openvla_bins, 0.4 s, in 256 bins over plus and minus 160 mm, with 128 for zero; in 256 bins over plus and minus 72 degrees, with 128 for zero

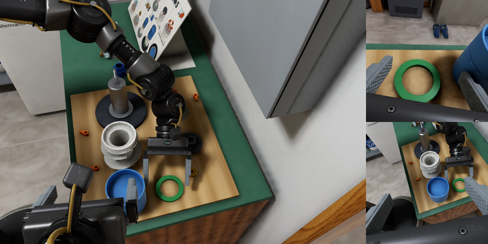R -139 106 464, -11 -25 96, 99 -8 10, 110. L -45 163 839, -2 100 -2, -100 -2 -6, 102. Camera 837, 6 -58 -81

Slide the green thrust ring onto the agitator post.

128 128 128 128 128 128 255 130 131 130 128 128 128 236
